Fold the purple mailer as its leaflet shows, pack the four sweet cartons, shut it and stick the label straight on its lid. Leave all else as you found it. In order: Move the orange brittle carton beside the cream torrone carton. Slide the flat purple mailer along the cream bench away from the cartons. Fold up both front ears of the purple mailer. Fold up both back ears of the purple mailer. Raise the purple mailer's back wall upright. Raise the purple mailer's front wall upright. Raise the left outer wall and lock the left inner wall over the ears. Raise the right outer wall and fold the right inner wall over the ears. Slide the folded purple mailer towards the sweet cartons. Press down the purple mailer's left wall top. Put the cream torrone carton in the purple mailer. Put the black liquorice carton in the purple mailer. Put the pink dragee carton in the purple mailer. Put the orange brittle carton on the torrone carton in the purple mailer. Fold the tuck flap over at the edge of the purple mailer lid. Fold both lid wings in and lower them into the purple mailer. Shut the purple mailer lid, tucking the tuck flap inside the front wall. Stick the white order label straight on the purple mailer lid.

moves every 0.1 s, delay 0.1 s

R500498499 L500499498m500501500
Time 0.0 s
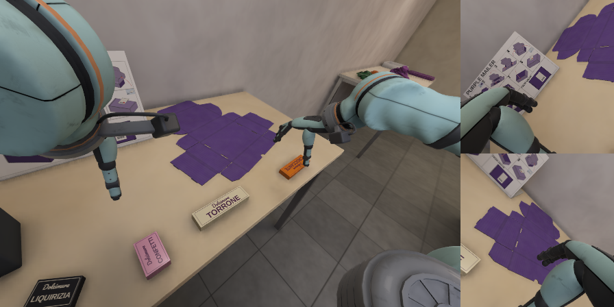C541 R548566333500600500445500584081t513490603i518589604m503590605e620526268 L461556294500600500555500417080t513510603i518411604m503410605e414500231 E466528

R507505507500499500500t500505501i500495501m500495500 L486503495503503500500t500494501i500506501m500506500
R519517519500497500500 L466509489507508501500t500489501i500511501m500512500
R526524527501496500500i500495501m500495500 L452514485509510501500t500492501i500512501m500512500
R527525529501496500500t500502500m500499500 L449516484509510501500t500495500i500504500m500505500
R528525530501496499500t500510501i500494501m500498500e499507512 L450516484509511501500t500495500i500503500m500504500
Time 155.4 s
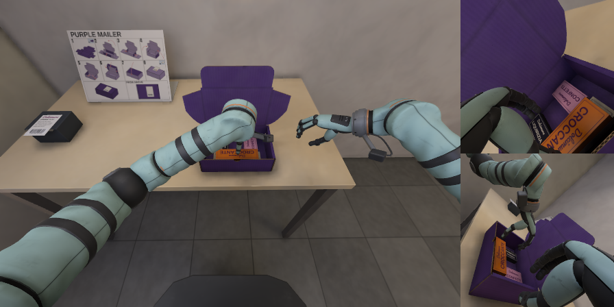C551 R553591334467593518419463545028t512519604i518560605m504559605e622579256 L505607344497600500501500400058t512496605i518425606m503425606e441587292 E500542

hold
R498498499
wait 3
R493487502500504506500 L497494489503497493500t500495500i500504500m500506500
R487475505499508513500 L494489480505494486500t500489500i500509500m500511500
R484471506499510515500 L492488477506494484500t500488500i500510500m500512500
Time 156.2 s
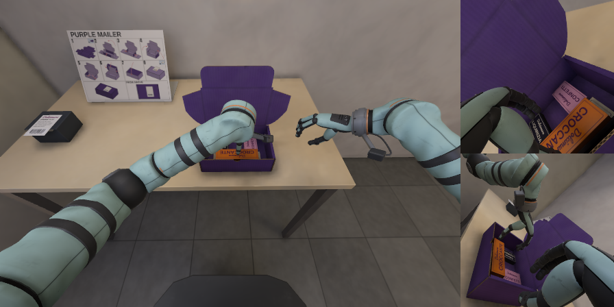C551 R551589334464591519422460548028t512519604i518560605m504559605e622579257 L505607342501600502503502400057t513495605i518426606m503426606e439589290 E500542

R484472506499510515500 L493489477507494484500t500489500i500510500
R485472506499510515500 L493490478506494484500t500497500i500505500m500506500
R485472507499510515500 L494490478506494484500t500497500i500505500
R484472507499510515500e492506508 L494490478506494484500i500503499m500502499e486516483
R484472506499510515500 L494490479506494484500t500494499i500506499m500503499e486514483
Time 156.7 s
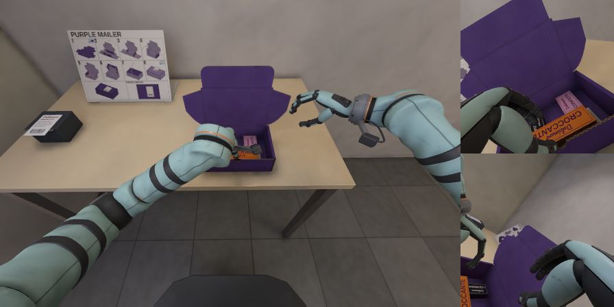C551 R543574339444579525446442562028t512519604i518560605m504559605e620580259 L502601331531594516516512402032t513483605i518438606m504439606e431600282 E500542

R484472506499510515500 L494490483506494484500t500499500i500501500m500501500e487513484
R484472506499510515500 L494490489506494484500t500499500e487510486
R483472507499510515500 L494490499506494484500t500501500m500499500e487506489
R483473507499510515500 L494491507506494484500i500499500e486503492
R483478507498510515500 L494490516507494484500e487500495
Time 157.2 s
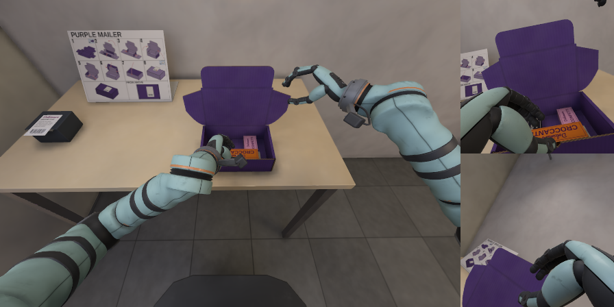C551 R534558343430562536477433571028t512519604i518560605m504559605e614584266 L500595325555577532532516407027t513481604i518441606m504441605e424607273 E500542

R483482507498510515500 L494490523507493484500e489498497
R483489507499510515500 L494490525507493484500e491498498
R484494507499510515500 L494490526507494484500
R484497507499511514500 L494489527507494484500
R483499507499511514500 L495489526507494483500
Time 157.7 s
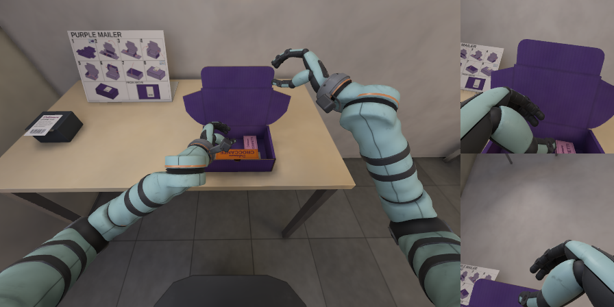C551 R525550348423542548510434574028t512519604i518560605m504559605e595598272 L498590338570553548548515413028t513481604i518440605m504440605e419607271 E500542

R483500507499510515500 L495490526506494483500e504502500
R484500507499510515500 L495491528506494485500e506500503
R484499508499511515500e449515494 L497493535505496489500e508494510
R484499508499511514500e456509495 L498495538503497494500e508489516
R484499508499510514500e458505494 L499497524
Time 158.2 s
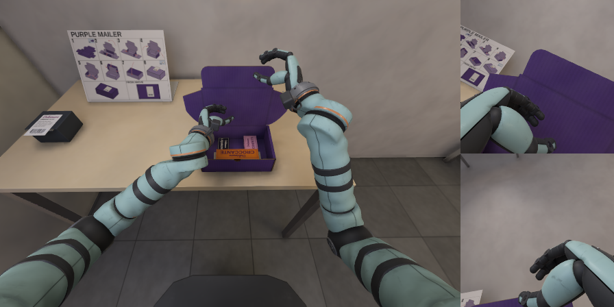C551 R516550353425521562542444571028t512519604i518560605m504559605e566611271 L496585356576526559559509420028t513481604i518440605m504440605e421606273 E500542

R484499508499510514500e459503494 L500498507
R484499507499510514500e461499494 L500498499500500500500
R485499509499509514500e465497496
R489499514499508511500e477493503
R493502519499506507500e490491510
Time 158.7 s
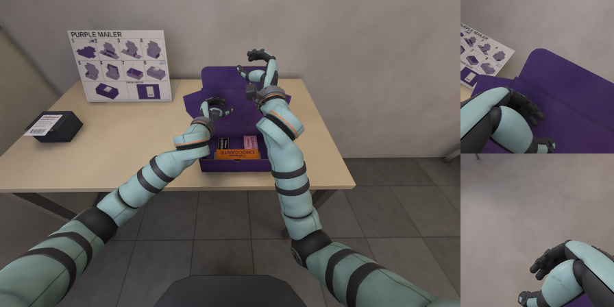C551 R508550359434504575568461562028t512519604i518560605m504559605e545612268 L496584362576524561561508421028t513481604i518440605m504440605e423604276 E500542

R497503524e506489517
R500503526e516487521
R501501516e512491514
R502499504e505497505
Re501499502
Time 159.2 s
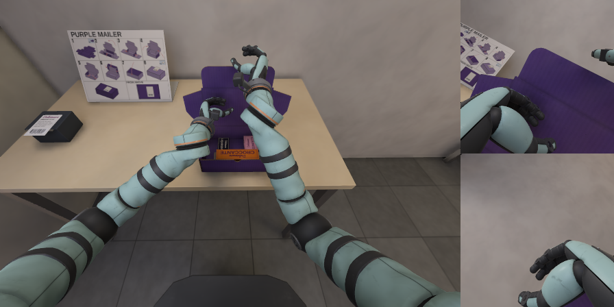C551 R506551371437500578573466559028t512519604i518560605m504559605e546607275 L496584362576524561561508421028t513481604i518440605m504440605e422604275 E500542

R500498498 L500498499
hold
Re512497506
Re523494512
R501498499e526491513
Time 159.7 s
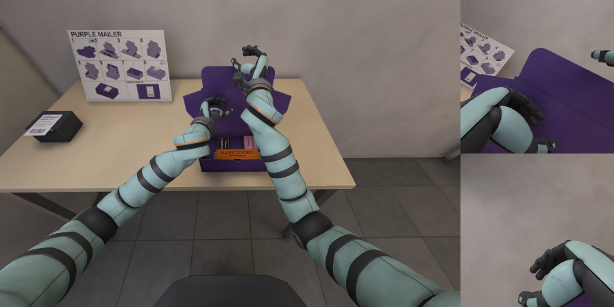C551 R506551371437500578573466559028t512519604i518560605m504559605e549606276 L496584362576524561561508421028t513481604i518440605m504440605e423604276 E500542

Re521491511
hold
hold
hold
hold
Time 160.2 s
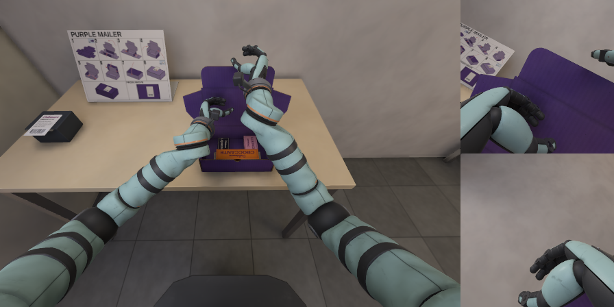C551 R506551371438500578573466559028t512519604i518560605m504559605e556604280 L496584362576524561561508421028t513481604i518440605m504440605e423604276 E500542

hold
Le506505497
Le515513491
Le522517486
Le523515486
hold
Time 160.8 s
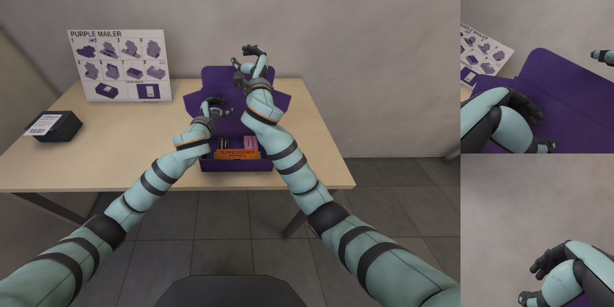C551 R506551371437500578573466559028t512519604i518560605m504559605e557603280 L496584362576525560560508421028t513481604i518440605m504440605e428609272 E500542

hold
hold
R500505499e507499502 L499498503
R500511500e512499502 L499498507
R500513501e508501499 L500499509
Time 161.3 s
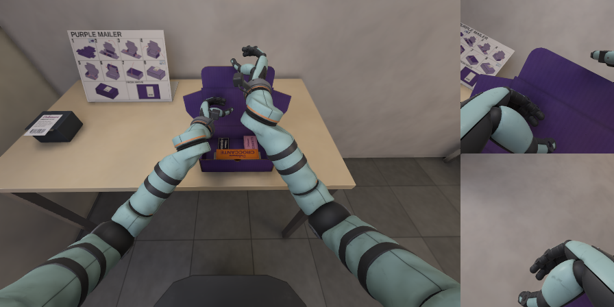C551 R506552371438500578573466559028t512519604i518560605m504559605e558603280 L496584363576524561561508421028t513481604i518440605m504440605e431610270 E500542

R500512500e503503496 L500498508
R500510496e502505495 L499498504
R500507493e502505494
R500507491e501506494
R501506491e501506493 Lm500497501
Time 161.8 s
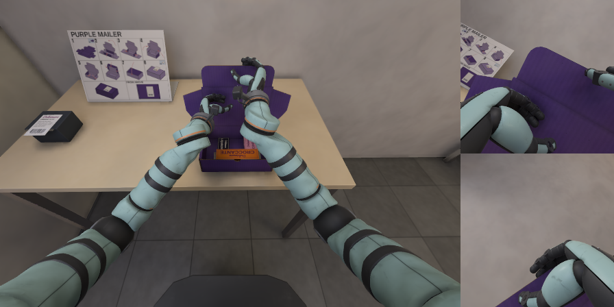C551 R505559370437500578573465559029t512519604i518560605m504562606e560605278 L495584366576524561561508421027t513481604i518440605m504443604e431609273 E500542

R501506491e501507493
R501506491m497495499e501507493 Lm500496501
R501507490m497493499e500507492 Lm500495501
R501507489m496492498e500508490 Lm500495502
R501509487m496491498e500509488 Lm500494502
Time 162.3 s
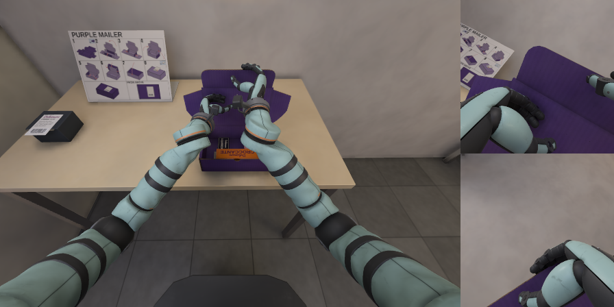C551 R505560366437500578573464559031t512519604i518560605m506564606e561608275 L495584367576524561561508421027t513481604i518440605m504443604e431609273 E500542

R501510485m496491498e500510487
R501509484e500511486
R500508483e500510486 L500499498
R500509483e501509486 L499498488
R500511484e502509485 L495498478499501500500m499496500
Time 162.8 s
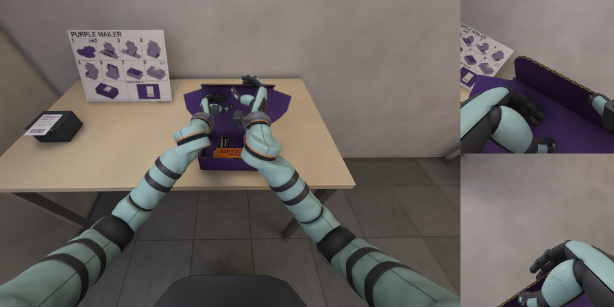C551 R506565357438501578573465559027t512519604i518560605m502558605e562613268 L495584366576524561561508421028t513481604i518440605m504440606e431609273 E500542

R500514487500500501500e502508486 L477499481497502500500m500499499
R500517492m499499499e503507487 L458500489494503501500m500502499
R499519496m499501500e503506489 L449501494493503502500m500503499
R499520498m500502501e502505490 L447501495492503502500
R500519499m500503501e502504491 L447501495492503501500
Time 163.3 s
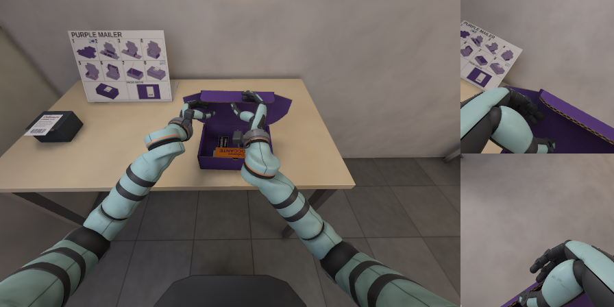C551 R506573352438500578573465558026t512519604i518560605m502555604e564618261 L480585358577530556558503419029t513481604i518440605m503439605e416609267 E500542

R501519500m500502501e502503493 L449500497493503501500
R501519502m500502501 L458500505494503502500
R503515503 L468500516494503502500
R512494499499500501500m500501500 L484499533
R523473494498500502500m500501500e513497503 L498499542
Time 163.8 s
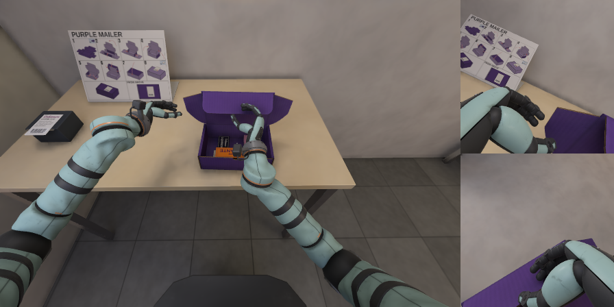C551 R506583352437500578573465559028t512519604i518560605m503559605e565620257 L455586360579539547553493415028t513481604i518440605m503440605e394597263 E500542

R534469488496500504500e514499497 L504498529
R540476485494500507500e515502491
R542485488492500508500e520500492
R543492495490499507500e526496496
R544502504488498506500e532492498
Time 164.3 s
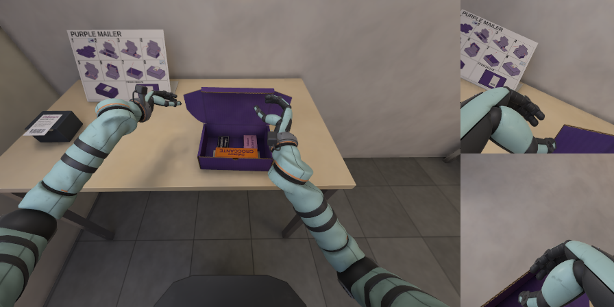C551 R523571347437502578576478562028t512519604i518560605m503560605e574619254 L454586372579539546553493415028t513481604i518440605m503440605e397593270 E500542

R545511511486497505500e537488500
R544514514485496505500e540483500
R542513514486495504500e541479501
R533512517487494501500e539474506
R522512521489492497500
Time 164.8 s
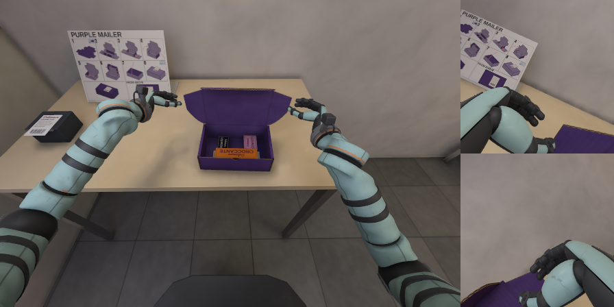C551 R547577352431515571572502570028t512519604i518560605m503560605e594612253 L454586372579539546553493415028t513481604i518440605m503440605e397593270 E500542

R513510526491489494500
R507510529493488492500
R505510530493487491500
R504509527494488491500
R503504516497493494500
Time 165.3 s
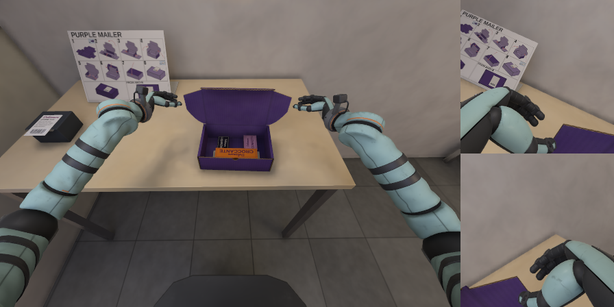C551 R554585367421533552557508582028t512519604i518560605m503560605e609593263 L454587372579539546553493415028t513481604i518440605m503440605e397593270 E500542

hold
R499499499
hold
hold
hold
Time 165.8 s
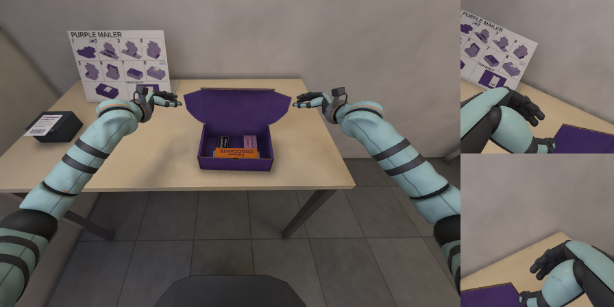C551 R555586371420539546552507585028t512519604i518560605m503560605e611588267 L454586372579539546553493415028t513481604i518440605m503440605e397593270 E500542

R500499499 L500499500
R500499499 L501499499
hold
hold
hold
R488499499500502500500t500505500i500495500m500495500 L507498504500501500500t500496500i500506500m500504500
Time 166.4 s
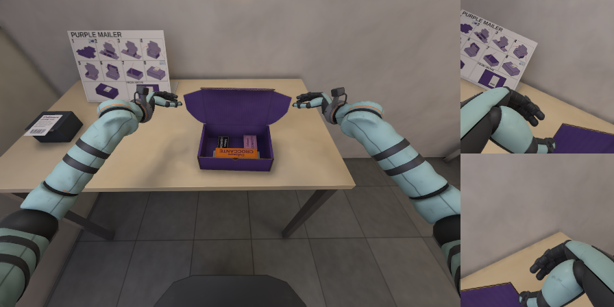C551 R555587371420539546552507585028t512519604i518560605m503560605e610588267 L454587372579539546553493415028t513481604i518440605m503440605e397593270 E500542

R476499500500504500500 L514498507500503500500
R471498500500503500500i500494500m500495500 L518499506500503500500t500496500i500506500m500504500
R474497500t500504500i500494500m500495500 L519499503t500496500i500506500m500505500
R485498499t500504500i500494500m500495500 L519498499500501500500i500506500
R495498498i500494500m500495500 L518498497t500497500i500506500m500505500
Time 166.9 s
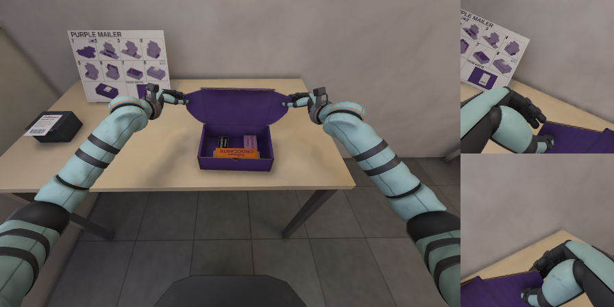C551 R544587372422539549555507583017t512524604i518554606m503554605e602593271 L462587375581539544550493414018t513477604i518447606m503445605e402593274 E500542

Rt500504500i500494500m500494500 L512498498t500496500i500506499m500505500
R500498499t500504500i500494500m500494500 Lt500496500i500506500m500505500
Rt500504500i500494500m500494500 Lt500496500i500506500m500505500
Ri500495499m500499499 Lt500498500m500505500
Rt501505498i500496498m501498498 Lt500501500i500501499m500505500
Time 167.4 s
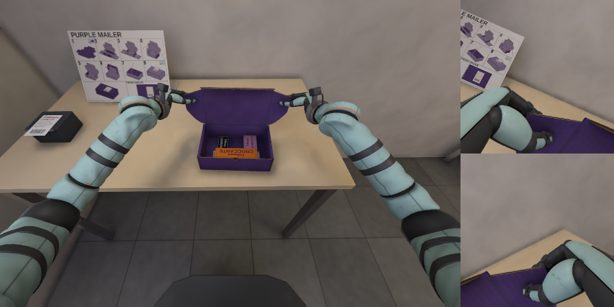C551 R543587372422539549555507583005t512529605i518546606m503547606e601594272 L467587374581539543549493413006t513473605i518455606m503452605e405594276 E500542

R499499498500501500500t502511496i499494497m501498498 L500499497501499500500m500505500
R498499492503505497500t502515494i499493497m501495498 L501499492504496502500t501492498i500505498m500500499
R497499486507508495500i499494497m500495498 L502499486507492504500t501485496i499507497m500501498
R496500483508510494500i499493497e488520489 L503500483508490505500t501481494i499509497m500502498
R495500483508510494500m500494497e485520490 L504500483508489506500
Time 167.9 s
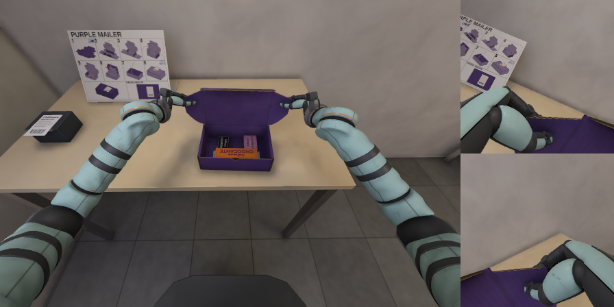C551 R542587369427539555561501580000t513532603i517543605m504546605e599598269 L467587372577539550555499416002t513473605i518460605m503456604e407599273 E500542

R493501484507510493500t502511496e481521491 L506500484508489507500
R491501485507511493500e479520492 L507501484508489507500t501485495
R489502486507511492500e477519493 L509502484508489507500t501487495i499509496m501504498
R487502486506510491500 L511502485508489508500
R486502488506511491500t501508497i500490496m500493497 L513501488507489509500
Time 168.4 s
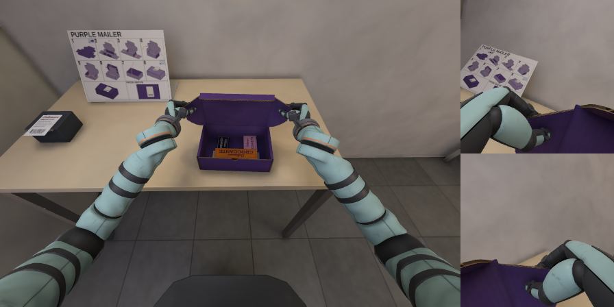C551 R540588361445539574574482565000t513534603i517544605m504546605e590608263 L468588364560539570569518430000t513468604i518457606m503456605e417610266 E500542

R484501491506512490500 L514501490507489510500t500491497i499512495
R483501494505512489500 L516501492506488511500
R483500495505511489500m500498499 L517500494505488511500
R483501496504509490500 L517500495505491509500t496491497m500499500
R485502496504507493500e484501505 L516502494505494507500e513500502
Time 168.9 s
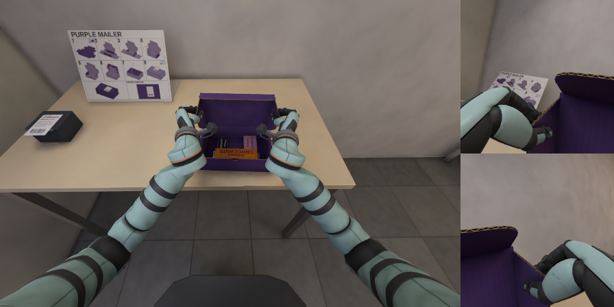C551 R534589358471539587581461544000t515533603i517546606m503542603e576615263 L474589360535539585577539450000t517468604i519455606m504459603e431615263 E500542

R489507490505503496500t496509497 L512507489506498504500
R493513485506499499500t495507497 L507512484507501501500
R496516483507498500500t494506497m500498499 L505516482507502499500t497490496
R497519484507498501500 L504519483507502499500
R497521486507498501500 L503521486507503499500
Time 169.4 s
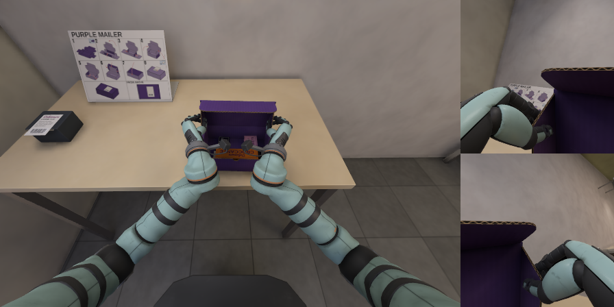C551 R531593352480530593581451533000t516534603i517551607m503542603e574618259 L476593354526530592579548462000t517466604i520450608m504458603e432618258 E500542

R498523488507498500500e510503487 L502522488507503499500e489504488
R499524490507497501500t495507498m501499500e509502488 L502523490507502499500e490503490
R499523493506497501500e503504486 L502523492506502499500
R498515496 L502515496
L502505499500502500500
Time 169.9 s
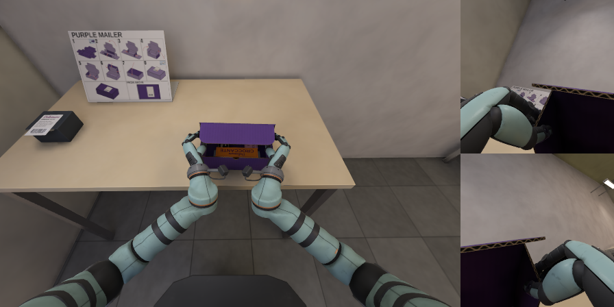C551 R532604345478516596581449527001t514532604i517550607m504542604e577620250 L476604347528516595580551468000t517466604i520450608m504458603e428621251 E500542

hold
hold
Rt498504498i500491497m500499499
Rt500500499i500499500m499500500
Rt500499500i500501500m500501500
Rt500498500i500501500m500502500 Lt499490496i496519493m500501500
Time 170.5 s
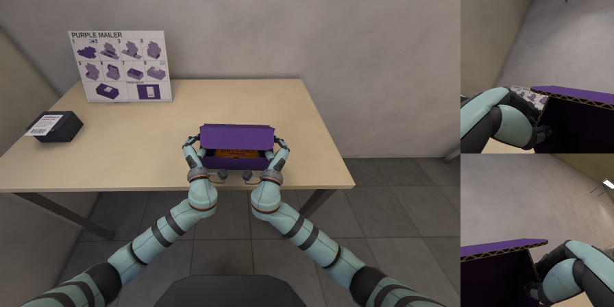C551 R531605345478515596581449527003t514532603i517552607m504543604e577621249 L476605347529515595580551468000t517466604i520450608m504458603e427621250 E500542

R499500500500499500500t499497500i500500499m500503500
Rt499497500i500501499m500503500
Rt499491501i500506498m500511501
Rt499486501i500511497m500516501
Rt500482501i501516497m500516501
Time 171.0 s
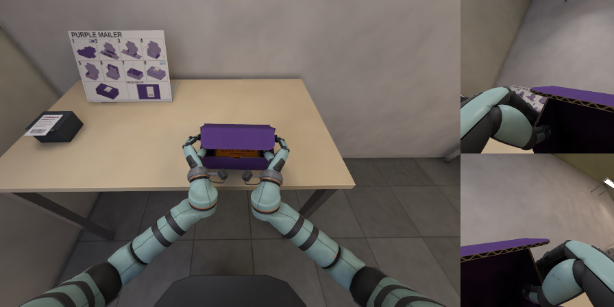C551 R531605345477515596581449528016t513526604i517558606m504550605e577621249 L476605347529515594579551467000t516466603i516452607m504458603e427621250 E500542

Rt500480500i501520496m500518500
Rt500486500i501513499m500515500
Rt500492500i500504501m500511500
Ri500498502
hold
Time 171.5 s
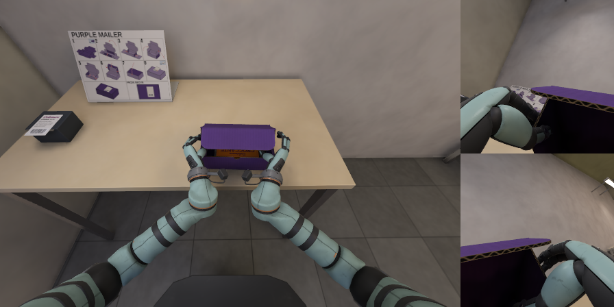C551 R531605345477515596581449528058t513504605i518577604m504573605e578621249 L476605347529515594579551467000t516466603i516452607m504458603e427621250 E500542

R501499491i500498501
R502499476
R509498471499498501500
R521496478498492501500e527498473
R529495488496488502500e537492475
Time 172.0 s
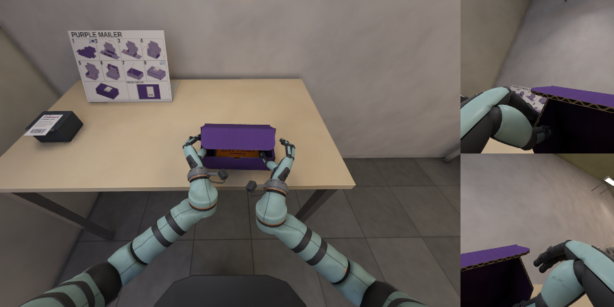C551 R534605336474517595581450531058t513504605i518574605m504574605e581622242 L476605347529515594579551467000t516466603i516452607m504459603e427621250 E500542

R532493495494486502500e539487479
R525489504491487502500e529487490
R512483515487490503500e518488511 L501500499t501490496
R502480522485492502500e513486530
R499480524484492502500e513482538
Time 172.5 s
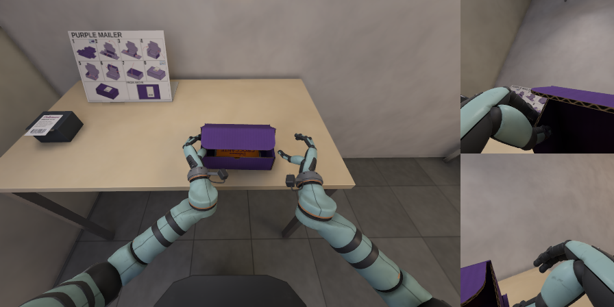C551 R545600338452531582573461557058t513504605i518574605m504574605e597616236 L476605347529515594579551467000t516466604i516453607m504459603e427621250 E500542

R499481523483493502500e512479540
R499481522483493502500e511476541 Lt499490496
R497483523483493501500e508473541
R494485524483493501500
R487491526483493500500
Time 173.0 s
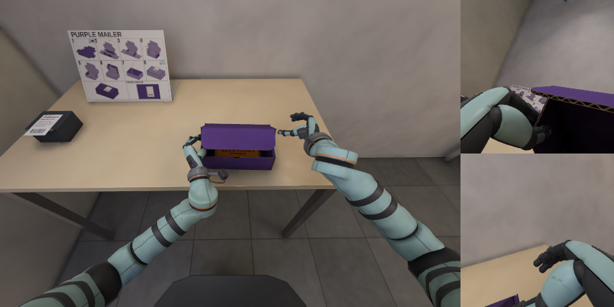C551 R543591351441552562564484575058t513504605i518574605m504574605e603604257 L476605347529515594579551467000t517466603i516453607m504459603e427621250 E500542

R477500529482494497500
R471506530483494496500
R468509530483494496500
R470510526484495498500
R474509518485496503500
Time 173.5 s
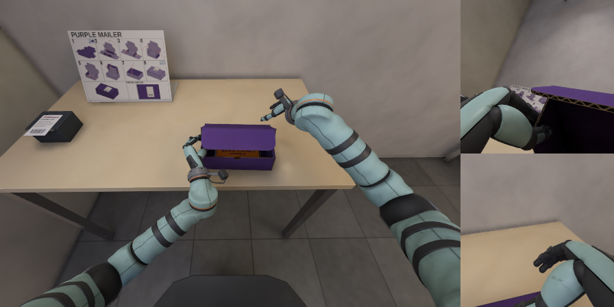C551 R530594367439571534555507583058t513504605i518574605m504574605e593592280 L476605346529515594579551467000t517466603i516453607m504459603e427621249 E500542

R478508511485496507500 Lt498490496
R480508506485496510500
R480507505486497511500
R481507505486497511500
R481508506486497511500
